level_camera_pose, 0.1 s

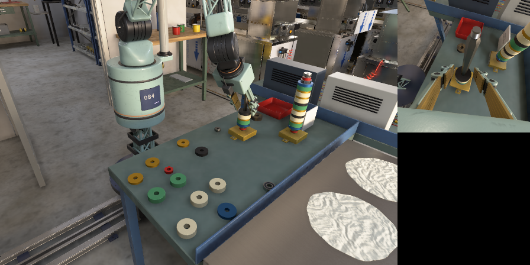R 203 473 989, 36 82 44, 78 0 -63, 66. Camera 609, 1 52 85, 100 -2 0
R551618497536582544578500437066

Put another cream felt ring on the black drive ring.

R549617494
